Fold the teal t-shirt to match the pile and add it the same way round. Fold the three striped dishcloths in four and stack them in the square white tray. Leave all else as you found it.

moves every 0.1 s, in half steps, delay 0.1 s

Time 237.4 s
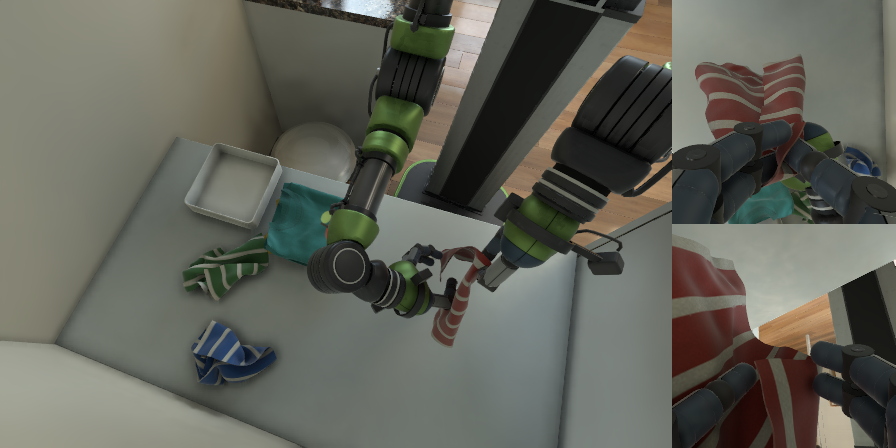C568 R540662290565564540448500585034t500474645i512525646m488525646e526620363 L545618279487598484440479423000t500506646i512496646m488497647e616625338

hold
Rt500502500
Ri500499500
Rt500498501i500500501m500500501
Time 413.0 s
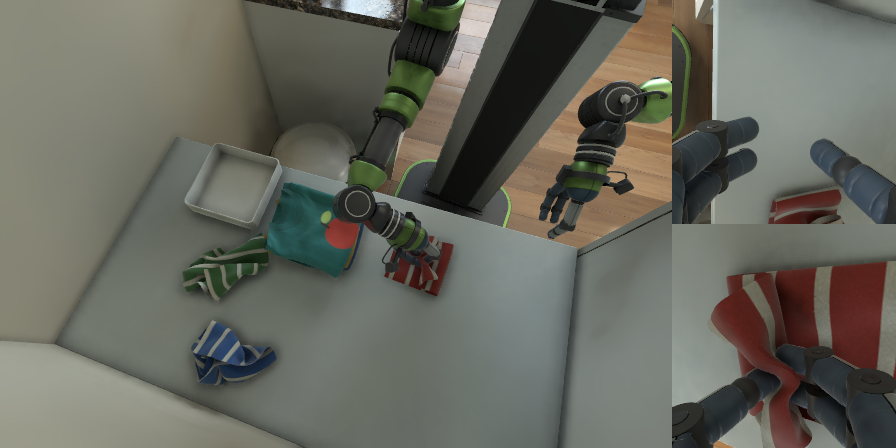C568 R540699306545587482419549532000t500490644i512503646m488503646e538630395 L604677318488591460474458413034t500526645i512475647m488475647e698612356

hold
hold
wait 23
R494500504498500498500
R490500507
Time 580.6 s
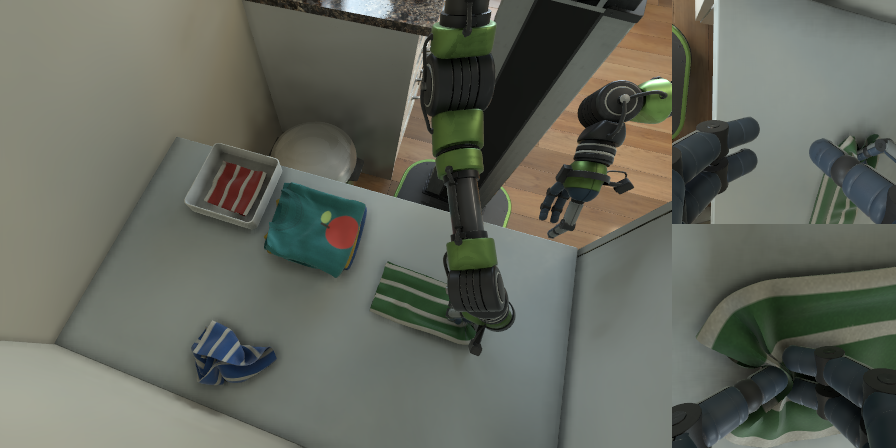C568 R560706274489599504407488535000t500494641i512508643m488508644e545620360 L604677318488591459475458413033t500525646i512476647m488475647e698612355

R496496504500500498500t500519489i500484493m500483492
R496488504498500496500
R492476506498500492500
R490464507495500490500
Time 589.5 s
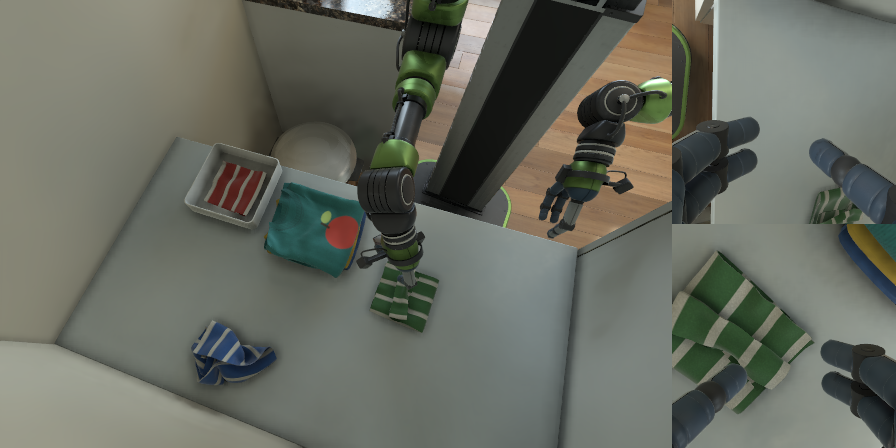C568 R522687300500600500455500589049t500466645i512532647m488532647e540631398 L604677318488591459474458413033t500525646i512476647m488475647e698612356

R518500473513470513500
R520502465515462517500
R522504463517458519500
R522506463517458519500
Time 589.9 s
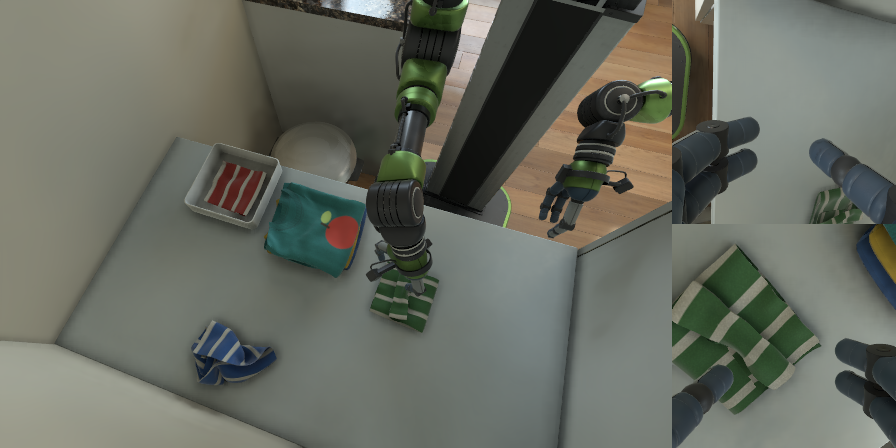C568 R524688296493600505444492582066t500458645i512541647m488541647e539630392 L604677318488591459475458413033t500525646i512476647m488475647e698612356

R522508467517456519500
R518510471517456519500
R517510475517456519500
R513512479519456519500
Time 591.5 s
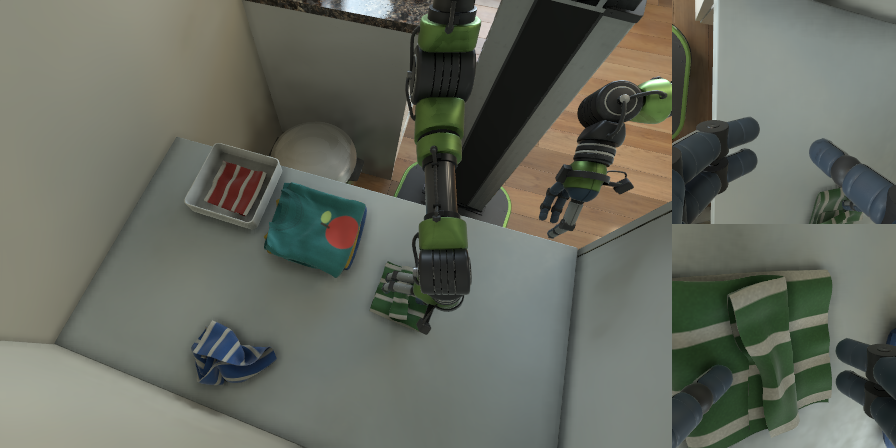C568 R529699287460590515416457533067t500457645i512541647m488541647e540624369 L604677318488591459475458413033t500525646i512476647m488475647e698612355

R477500511
R473498512
R471498512
R471498512
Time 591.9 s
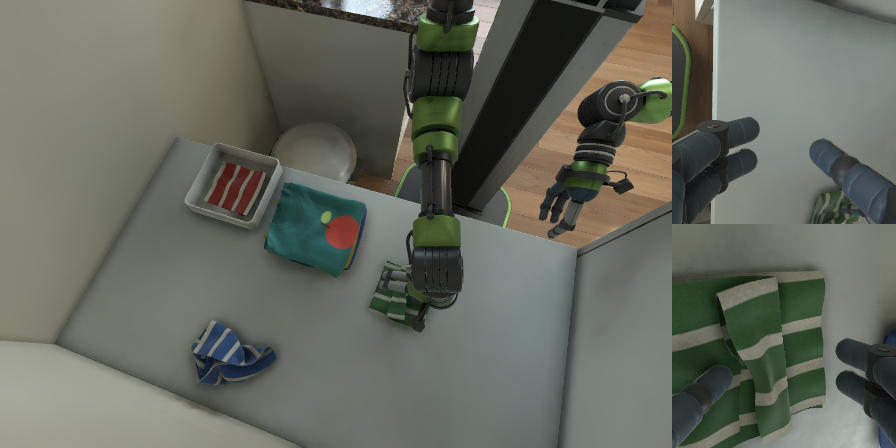C568 R526699288460591515416458533067t500457645i512541647m488541647e539625370 L604677318488591459475458413033t500525646i512476647m488475647e698612355

R471500514
R471500514
R471498514
R471498514
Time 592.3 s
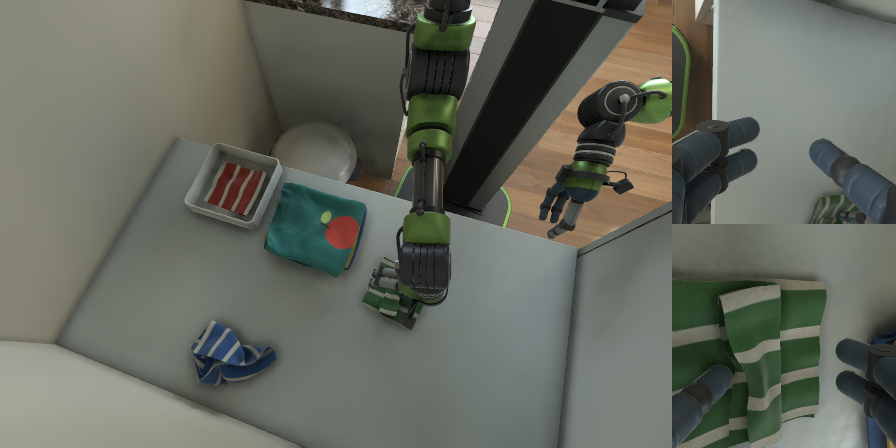C568 R521699290460591515416458533067t500457645i512541647m488541647e538625371 L604677318488591459475458413033t500525646i512476647m488475647e698612355

R471496514
R475496511
R480496509
R488498507
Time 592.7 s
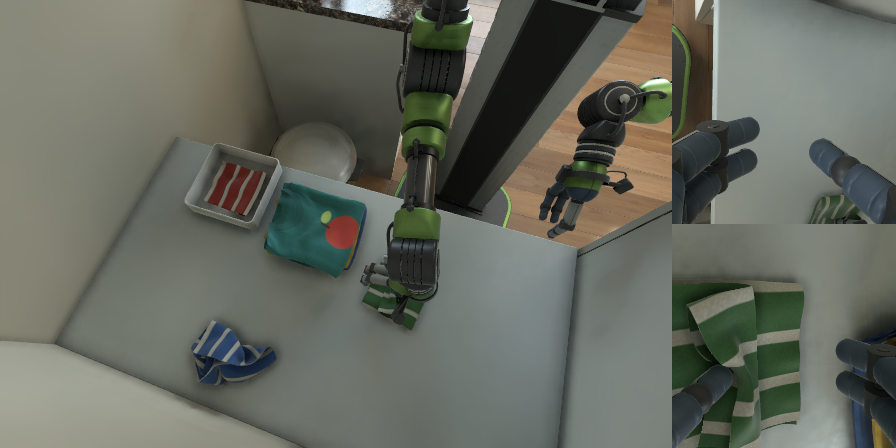C568 R517699291460591515416458533067t500457645i512541647m488541647e537625373 L604677318488591459475458413033t500525646i512476647m488475647e698612355

hold
hold
hold
hold
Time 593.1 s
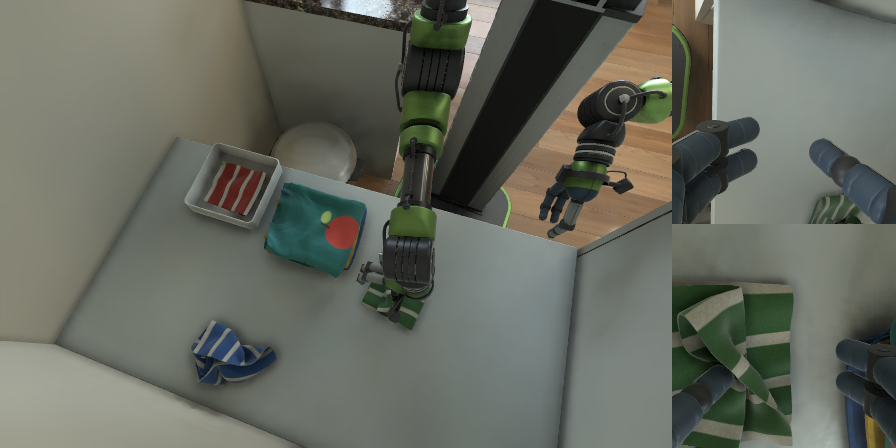C568 R515699292460591515416458533067t500457645i512541647m488541647e537626373 L604677318488591459475458413033t500525646i512476647m488475647e698612355

hold
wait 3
R494498502t500501500i500499500m500499500
R490498505t500508499i500494499m500494499
R482498507t500503500i500497500m500497500
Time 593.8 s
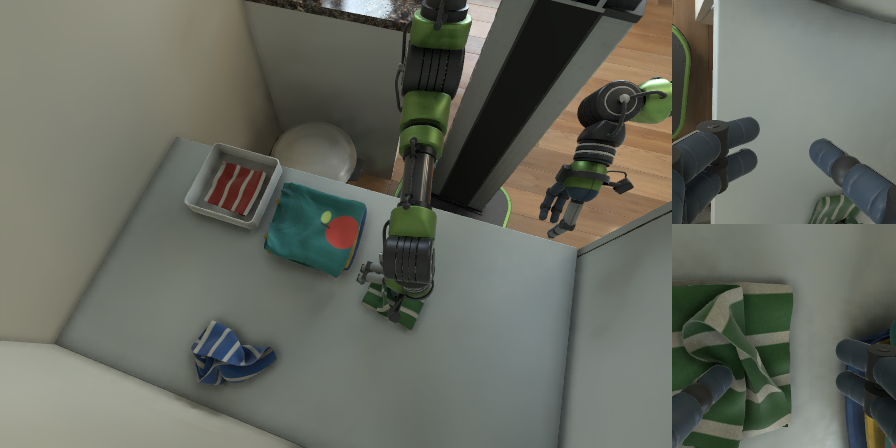C568 R515699292460591515416457533067t500457645i512541647m488541647e537626373 L604677318488591459475458413033t500525646i512476647m488475647e698612355

R479498509t500505500i500495500m500495500
R475496509500500502500t500507500i500495500m500495500
R475496509502500506500t500517497i500487498m500487498
R477494509502500508500t500501500i500499500m500499500
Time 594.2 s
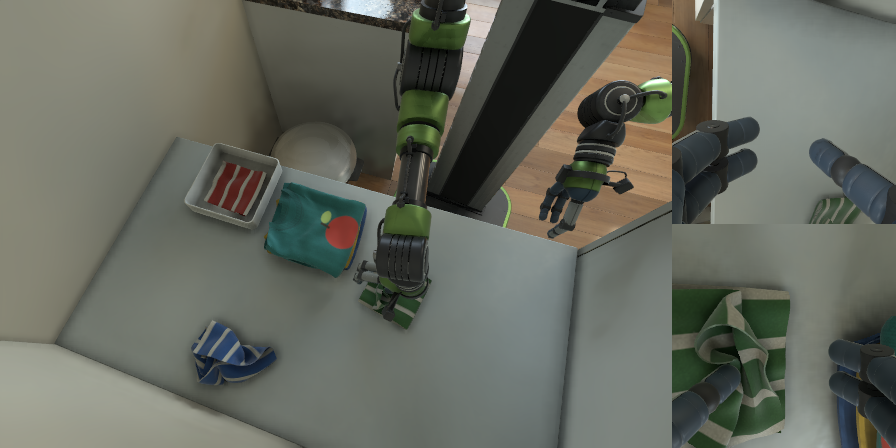C568 R512698293460591515416457533055t500464645i512536646m488536647e536626374 L604677318488591459475458413033t500525646i512476647m488475647e698612355

R477492509502500508500t500508498i500492499m500492499
R479488509502500506500t500494502i500502501m500502501
R482484509t500496501
R486482507
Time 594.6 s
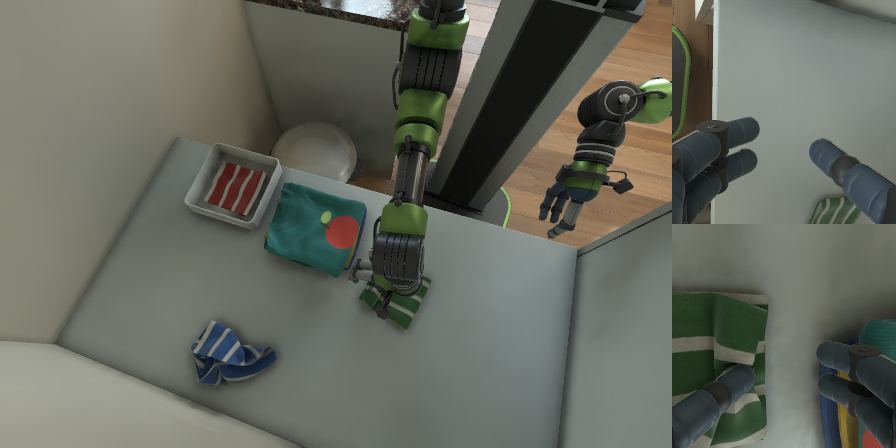C568 R509697294457589516417454532039t500472644i512529646m488529646e536626374 L604677318488591459475458413033t500525646i512476647m488475647e698612355

R490484507
R494488504m500501500
R496492502
hold
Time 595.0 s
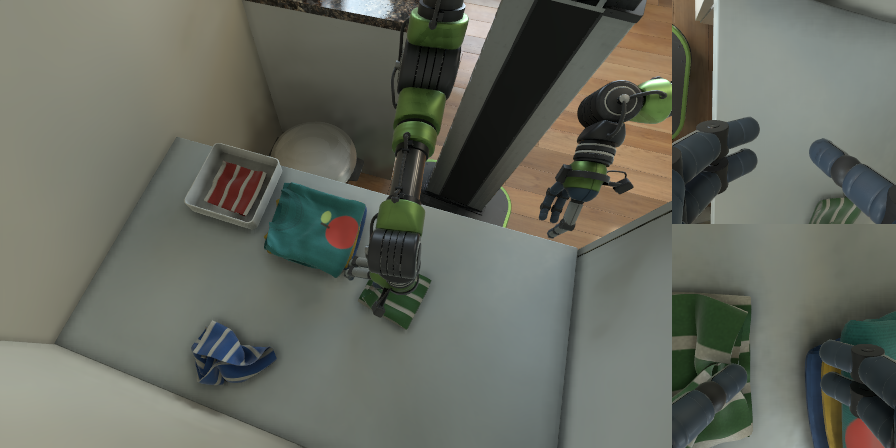C568 R507695295456588517418453532047t500467645i512531646m488531647e535626375 L604677318488591459474458413033t500525646i512476647m488475647e698612355

hold
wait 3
R504496502500504500500
R510494501500506500500
R520488501500512502500
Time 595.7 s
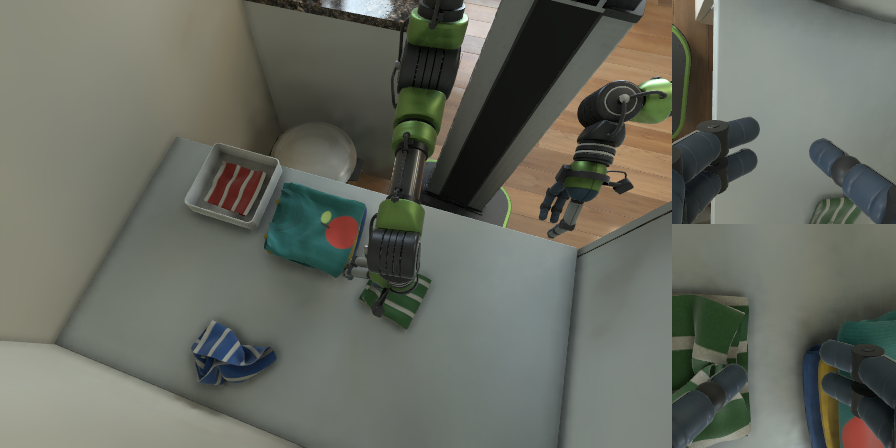C568 R507695295456588517418453532047t500467645i512531646m488532647e535626374 L604677318488591459474458413033t500525646i512476647m488475647e698612355

R530486500500516502500
R536484500500522502500
R540484500500524502500
R542486500500526502500
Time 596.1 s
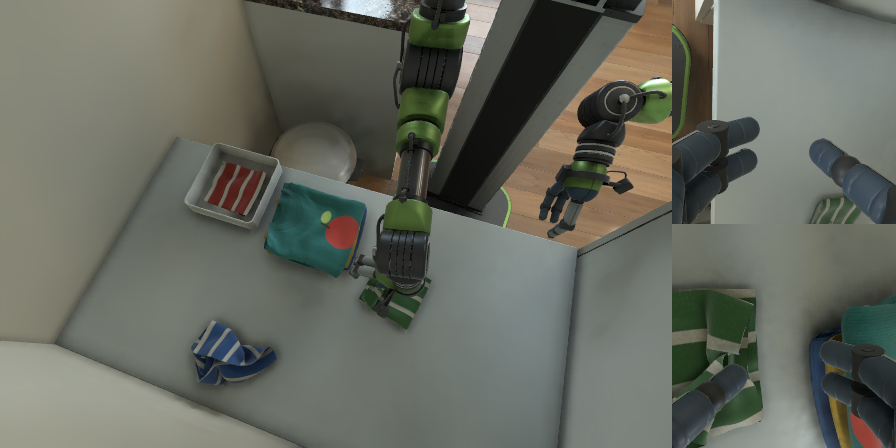C568 R510693295457588521421452538047t500467645i512531646m488532647e536626374 L604677318488591459475458413033t500525646i512476647m488475647e698612355

R540490498500526502500
R542494498500526500500
R542498498500526500500
R544500497502526500500
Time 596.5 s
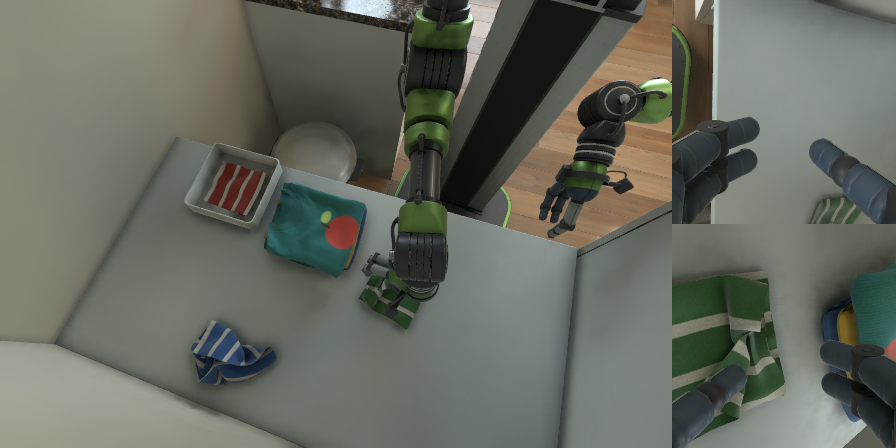C568 R517691294459587527427451549047t500467645i512531646m488532647e538626373 L604677318488591459475458413033t500525646i512476647m488475647e698612355

R544504497502526500500
R542506498500526502500
R540510500500526502500
R532510500500526502500
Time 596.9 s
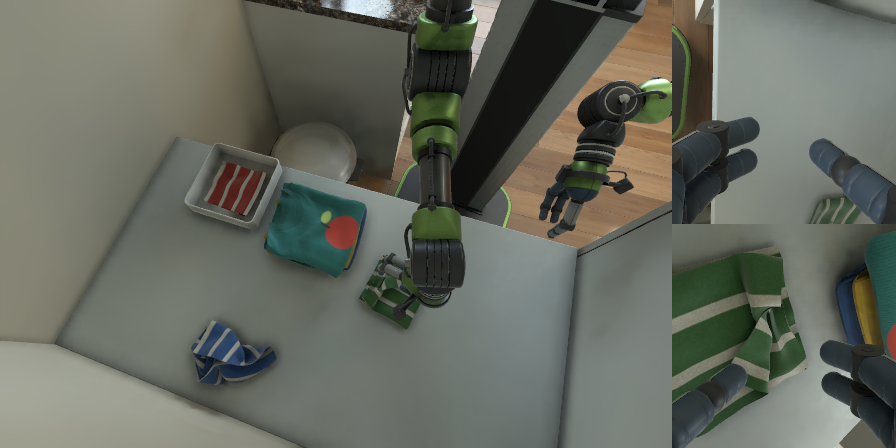C568 R524692293463587533435451558047t500467645i512531646m488532647e539625371 L604677318488591459475458413033t500525646i512476647m488475647e698612355

R524514501500524500500
R514522503500518500500
R506530504
R500532504
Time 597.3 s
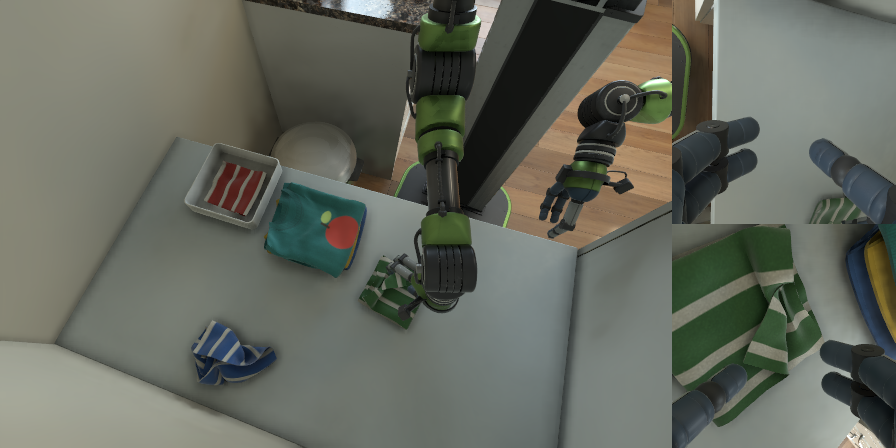C568 R528694293467587538443450566047t500467645i512531646m488532647e540624370 L604677318488591459475458413033t500525646i512476647m488475647e698612355

R498528504
R494518506
R493508510
R489502517
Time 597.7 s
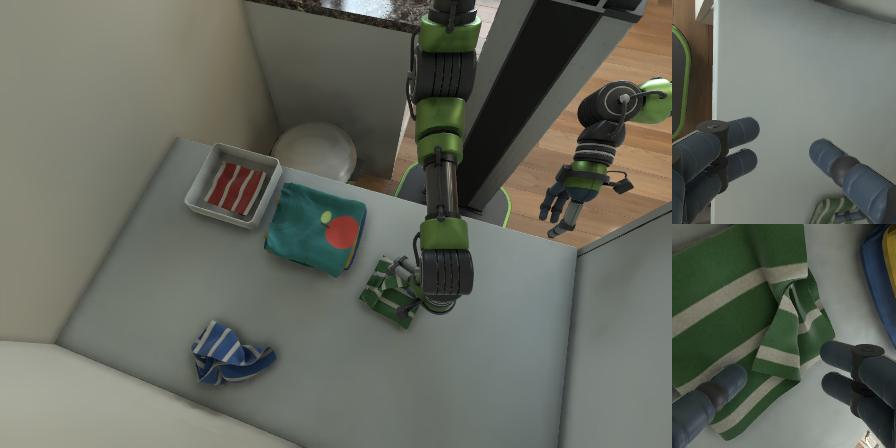C568 R528699294468587538445450567047t500467645i512531646m488532647e540624369 L604677318488591459475458413033t500525646i512476647m488475647e698612355

R483500521
R479498525
R478498527
R478498529
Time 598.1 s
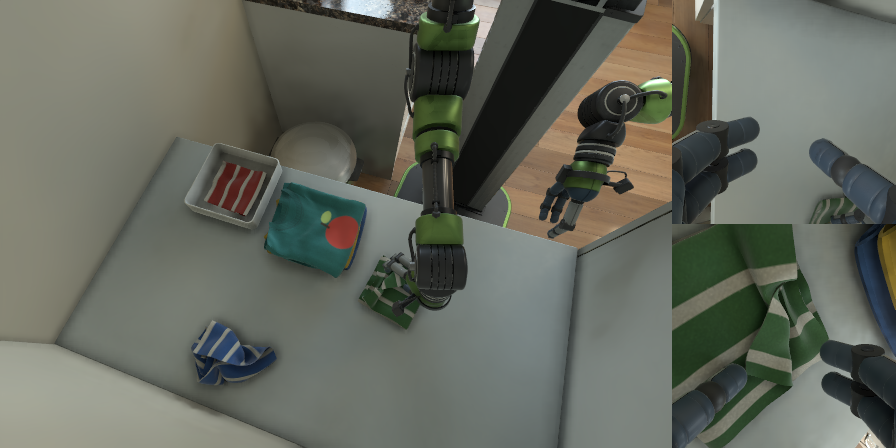C568 R526699296468587538445450567047t500467645i512531646m488532647e540625371 L604677318488591459475458413033t500525646i512476647m488475647e698612355

R478496529
R478496529
R478494529
R478494529
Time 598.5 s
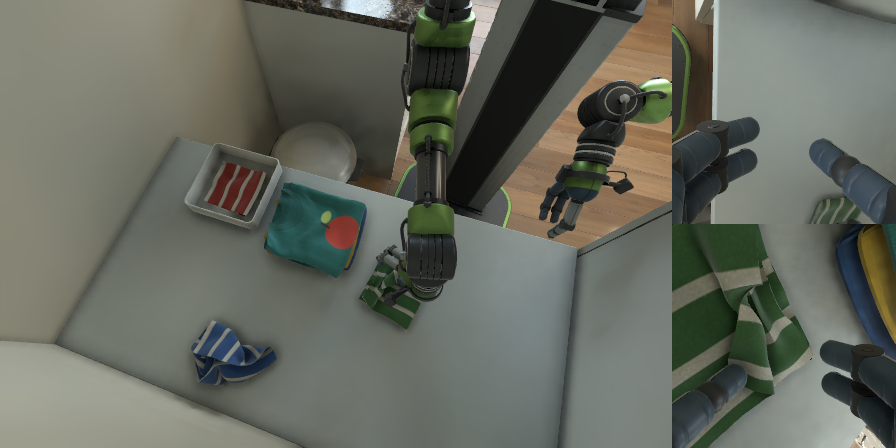C568 R523699300468587538445450567047t500467645i512531646m488532647e539627376 L604677318488591459475458413033t500525646i512476647m488475647e698612355

R478496529
R478496529
R478496527
R478498529
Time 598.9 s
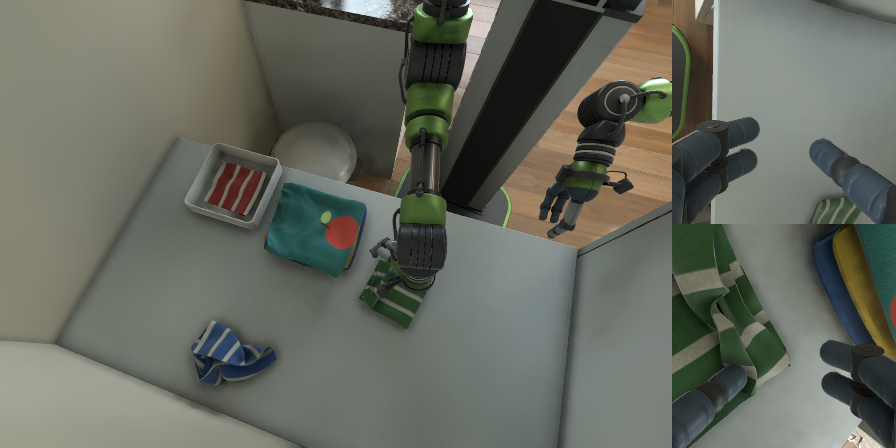C568 R519698304468587538445450567047t500467645i512531646m488532647e539628380 L604677318488591459475458413033t500525646i512476647m488475647e698612355

R480498527
R481498523
R487498519
hold
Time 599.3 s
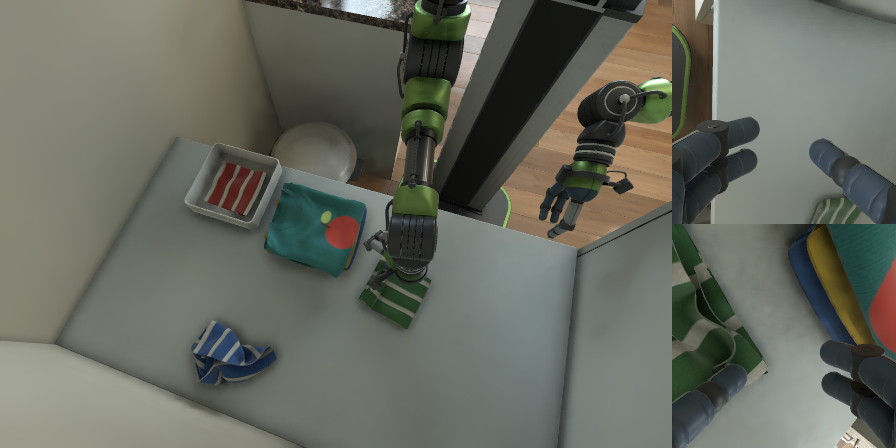C568 R516698308468587538445450567047t500467645i512531646m488532647e539629383 L604677318488591459474458413033t500525646i512476647m488475647e698612356

hold
hold
hold
R500484502494500494500
R500470504487500489500t500505499i500497499m500496499
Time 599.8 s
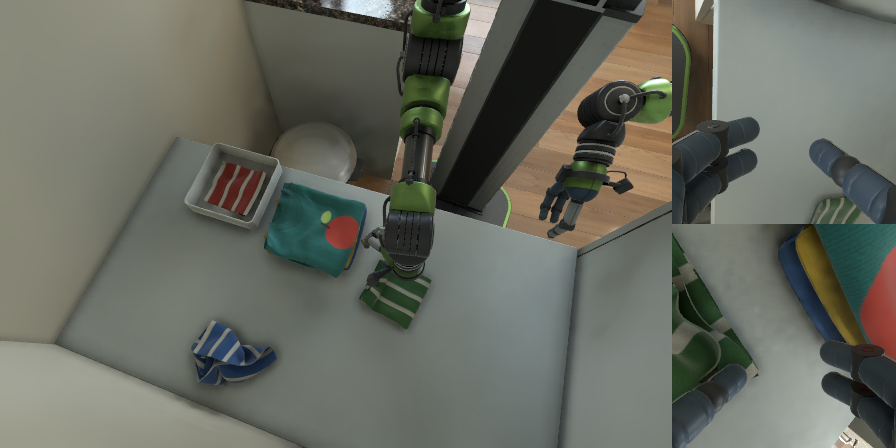C568 R515698310468587538445450567047t500467645i512531646m488532647e539629384 L604677318488591459475458413033t500525646i512476647m488475647e698612356

R500464504477500481500t500502500i500499500m500498500
R504468504471500476500t500506499i500496499m500495499
R508478498466500472500t500499501i500500501m500500501
R512488491466500470500
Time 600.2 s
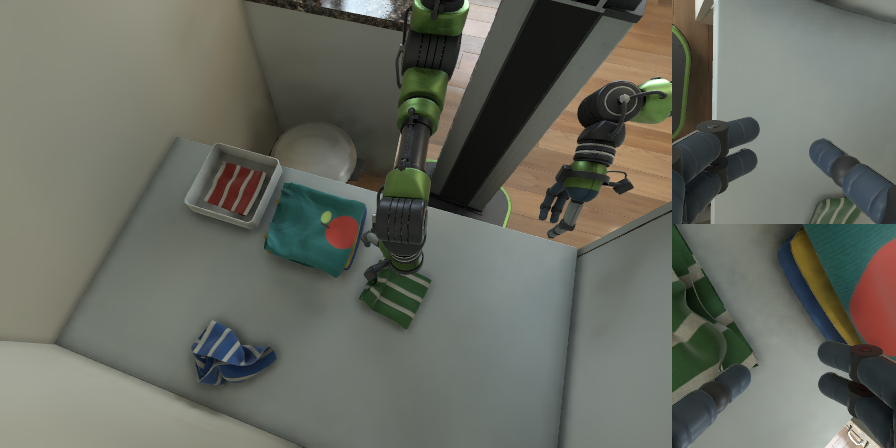C568 R516694309475592530441461571042t500470645i512530646m488529646e539630390 L604677318488591459475458413033t500525646i512476647m488475647e698612355

R515494483466500470500
R519498477466500472500t500499500m500501500
R521498475468500474500
R521498477473500480500
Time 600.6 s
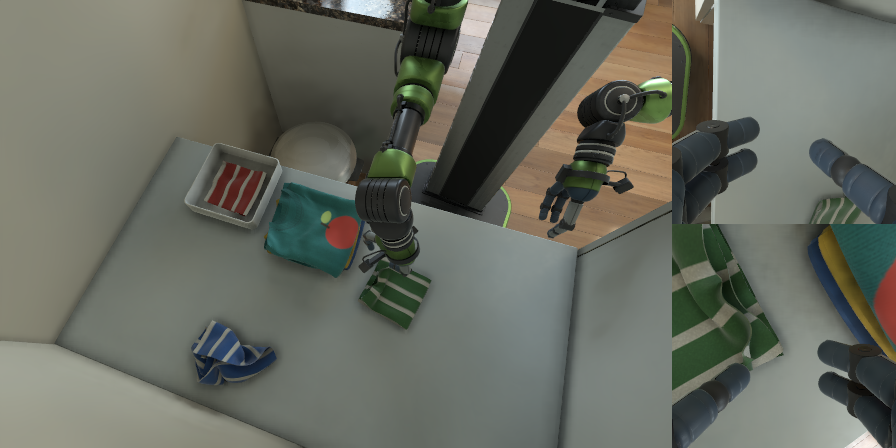C568 R518692307490599512437484576044t500469646i512530647m488530647e539630395 L604677318488591459474458413033t500525646i512476647m488475647e698612356

R515498483481500485500
hold
hold
hold
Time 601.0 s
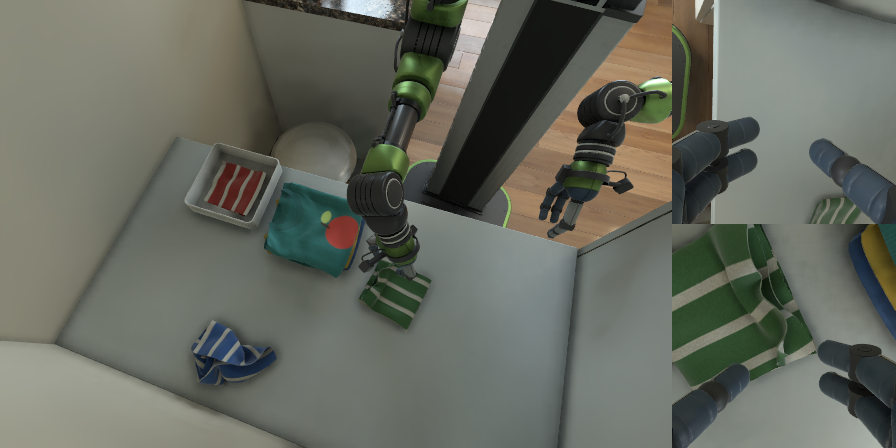C568 R521692303499600501436499577044t500469645i512530647m488530647e540630397 L604677318488591459474458413033t500525646i512476647m488475647e698612356

hold
R500510502500506500500t500504500i500495500m500495500
R502522502500512500500t500504499i500496499m500496499
R504536502500518500500t500514496i500489497m500489497
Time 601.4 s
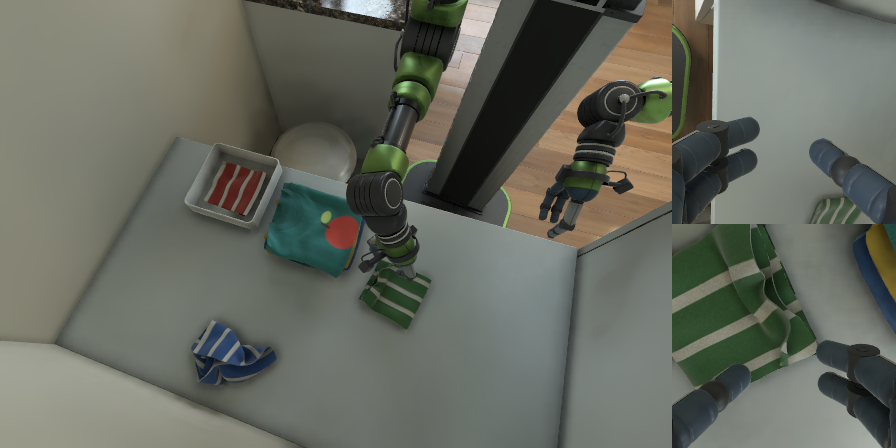C568 R521693303500600500437500578040t500471645i512528647m488528647e540630397 L604677318488591459474458413033t500525646i512476647m488475647e698612356

R504542502498518500500t500503499i500497499m500497499
R502546502498514500500t500511497i500491498m500491498
R500542502t500496503i500503502m500503502
R500530502t500495502
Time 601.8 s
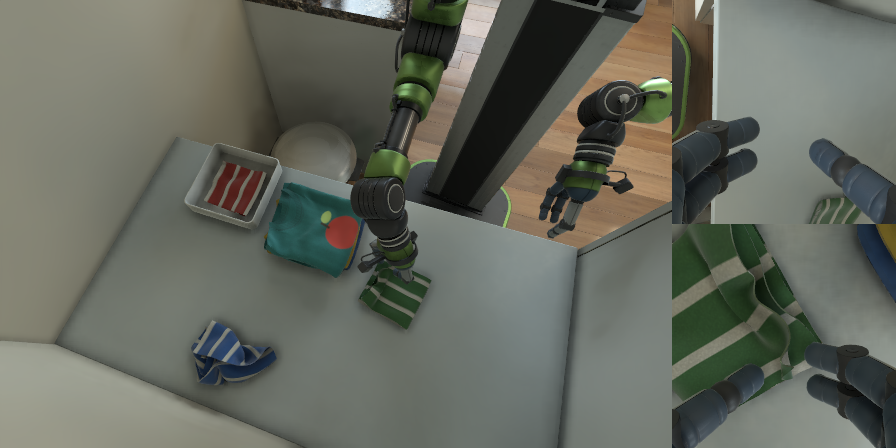C568 R522699303500600500444500583023t500480643i512520645m488520645e540631398 L604677318488591459474458413033t500525646i512476647m488475647e698612356

hold
Ri500502500
R500502502500500500500t500499500i500499500m500499500
R500500502t500506499i500495499m500495499
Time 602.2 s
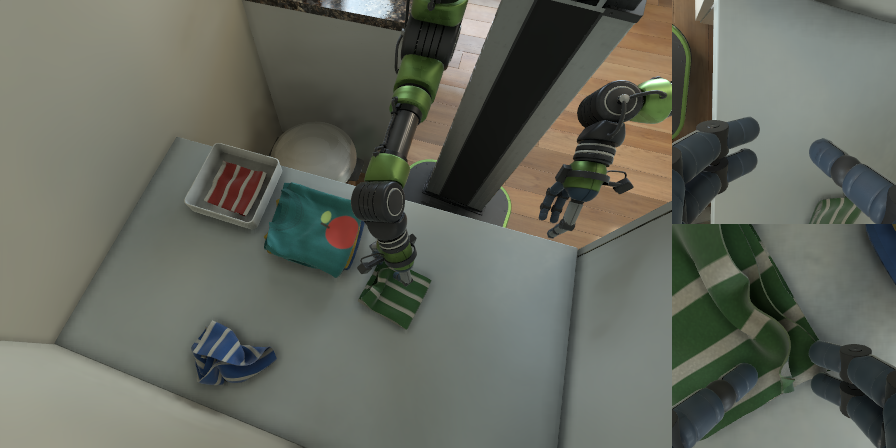C568 R522702303500600499445500583033t500474645i512525647m488525647e540631398 L604677318488591459474458413033t500525646i512476647m488475647e698612356

Rt500503500i500498500m500497500
Rt500507498i500494498m500494498
Rt500501500i500497500m500497500
Rt500504499i500497499m500497499
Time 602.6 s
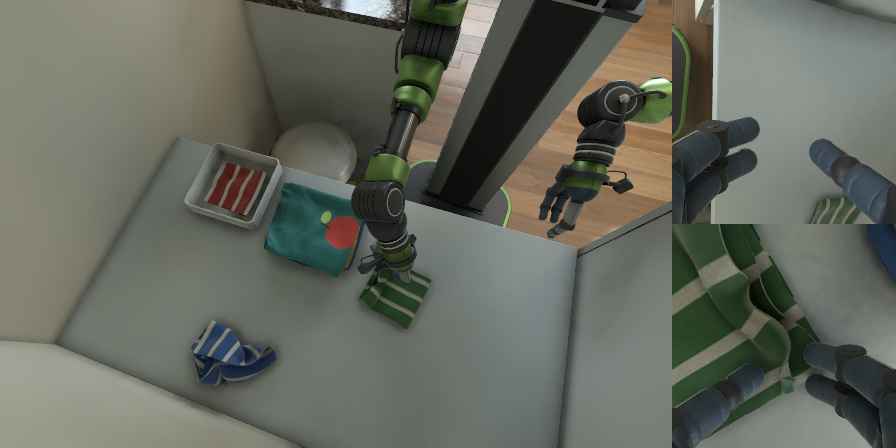C568 R522702303500600500445500583023t500479644i512520646m488520646e540631398 L604677318488591459474458413033t500525646i512476647m488475647e698612356

Rt500513496i500490497m500490497
Rt500501500i500499500m500499500
Rt500508497i500493498m500493498
Rt500494503i500504502m500505502
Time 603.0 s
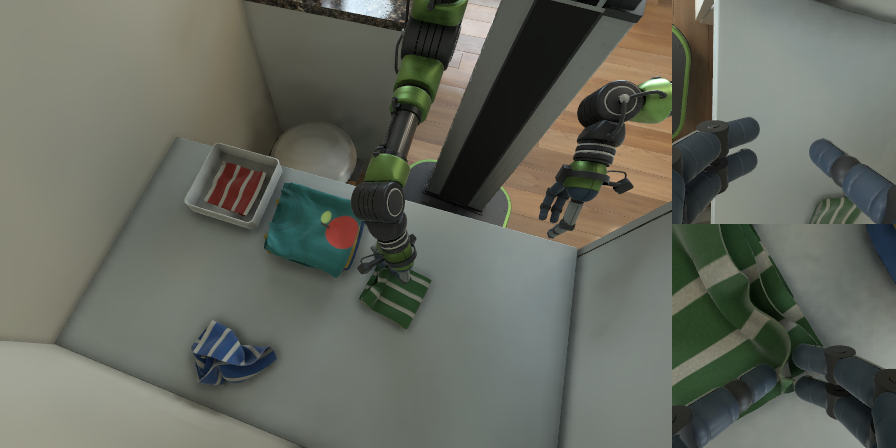C568 R522702303500600500445500583012t500485643i512515645m488515645e540631398 L604677318488591459474458413033t500525646i512476647m488475647e698612356

Rt500498503i500500502m500501502
Rt500497502i500502501m500502501
Rt500509497i500493498m500492498
Rt500503499i500498499m500498499
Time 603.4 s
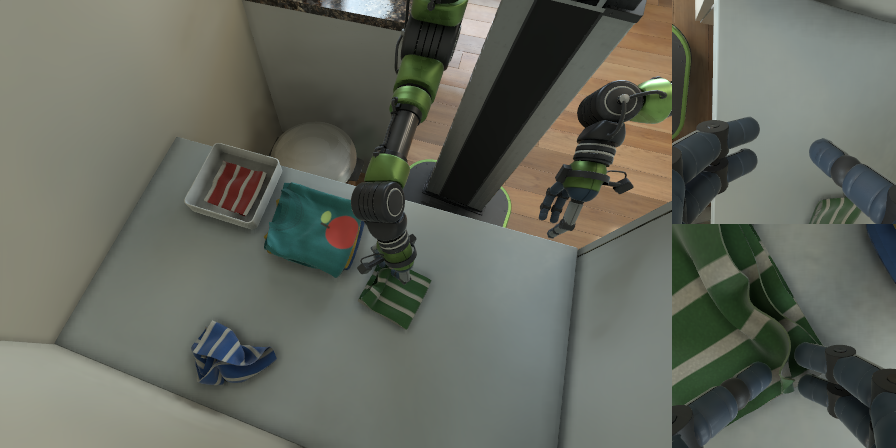C568 R522702303500600500445500583014t500484645i512515646m488516646e540631398 L604677318488591459474458413033t500525646i512476647m488475647e698612356

Rt500508497i500494498m500494498
Rt500500503i500499502m500499502
Rt500500502
Rt500500503i500499502m500499502
Rt500504500i500496500m500496500
Rt500505500i500495500m500495500
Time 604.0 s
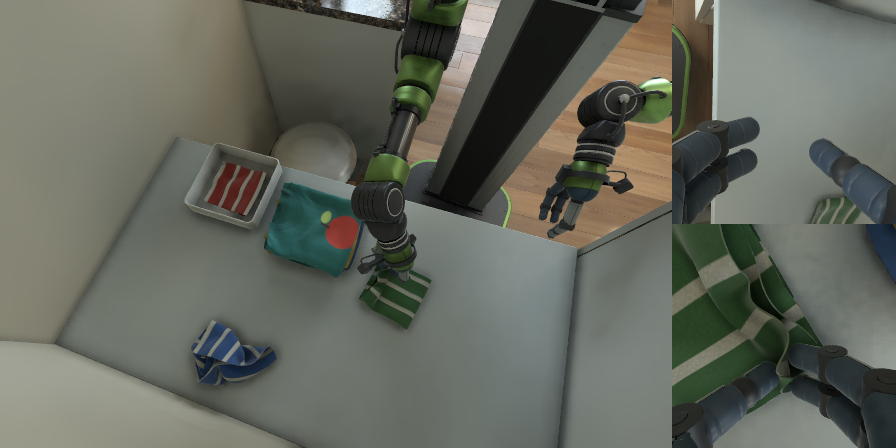C568 R522702303500600500445500583005t500489645i512511647m488511647e540631398 L604677318488591459474458413033t500525646i512476647m488475647e698612356

Rt500505500i500495500m500495500
Rt500505500i500495500m500495500
Rt500505500i500494500m500494500
Rt500506499i500493499m500493499
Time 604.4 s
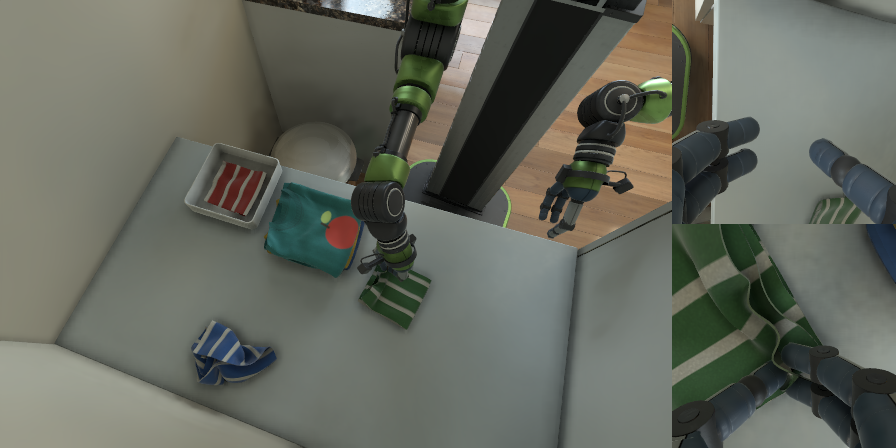C568 R522702303500600500445500583000t500493647i512507648m488506648e540631398 L604677318488591459474458413033t500525646i512476647m488475647e698612356

Rt500511495i500491496m500491496
Rt500523487i500481491m500482491
Rt500532478i500474485m500474485
Rt500532478i500474485
Rt500531479m500475485
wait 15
R498496504494504496500
R496494508485508491500
R493492514477512485500
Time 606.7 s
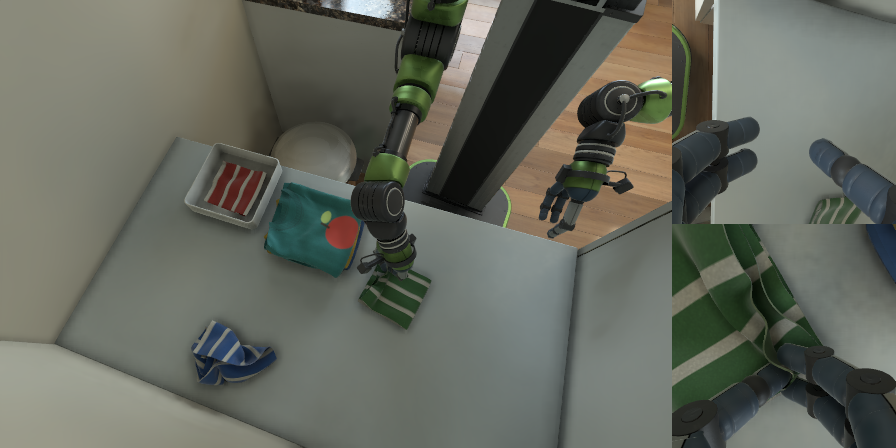C568 R522702303501600499445502584000t500495646i512504647m488504647e540631398 L604677318488591459474458413033t500525646i512476647m488475647e698612356

R493492516469514482500
R491494521465516480500
R491494521463518480500
R489496523461518482500
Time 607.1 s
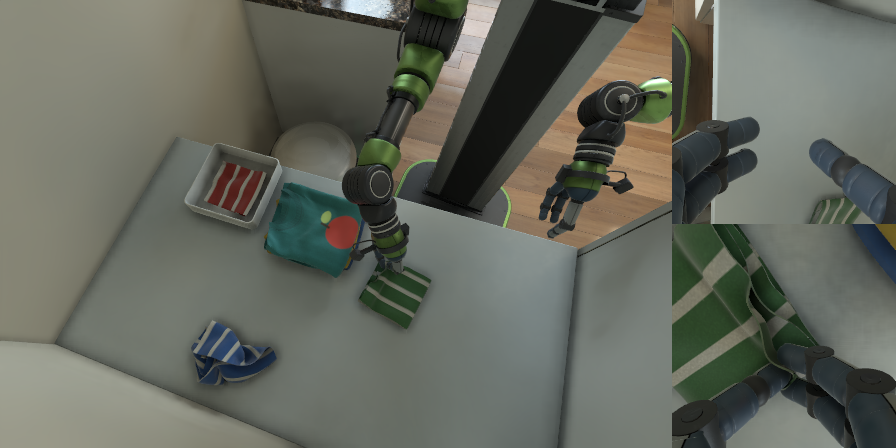C568 R521701305510598483452520586000t500496646i512504647m488504647e543631405 L604677318488591459474458413033t500525646i512476647m488475647e698612356

R491498523461518482500
R491500523465518484500
R491500519471516488500
R493500512479510491500
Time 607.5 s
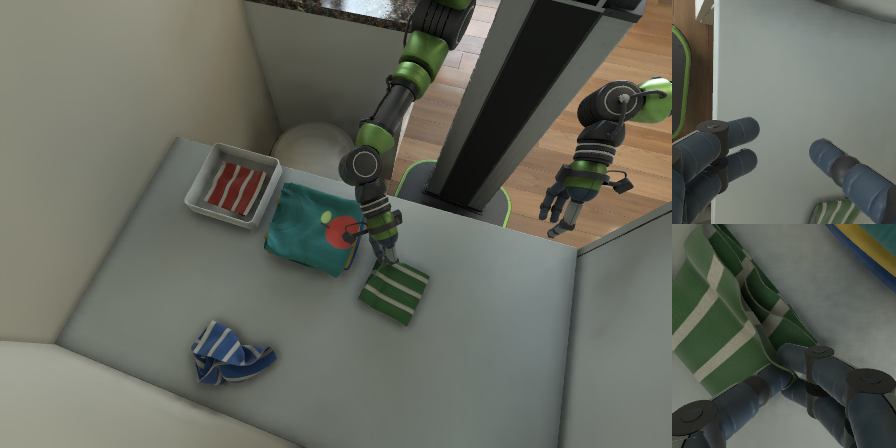C568 R520701308516591463463541584000t500496646i512504647m488504647e547630412 L604677318488591459475458413033t500525646i512476647m488475647e698612356

R496500508
hold
hold
hold
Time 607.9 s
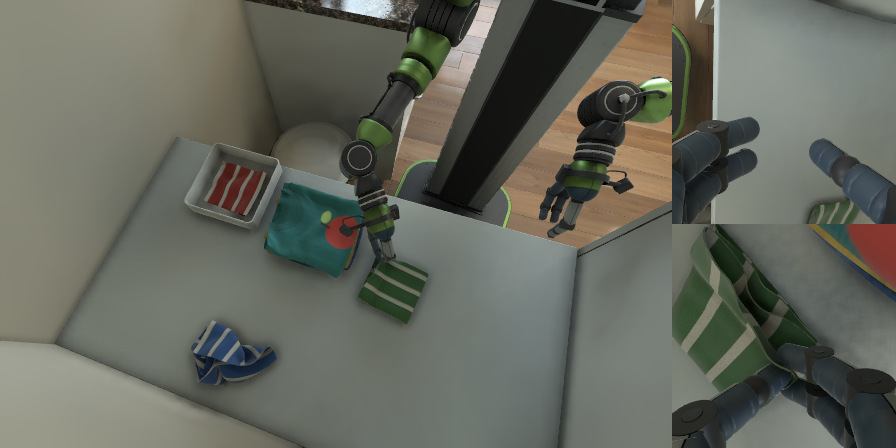C568 R519701309517588456467547582000t500496645i512504647m488504647e549630414 L604677318488591459475458413033t500525646i512476647m488475647e698612356

hold
R500500504500504500500t500527482i500478487m500478487
R500500508500508500500t500516491i500487493m500487493
R503500510500512500500t500494498i500505498m500506498
R503498512500512500500t500496500i500502499m500503499
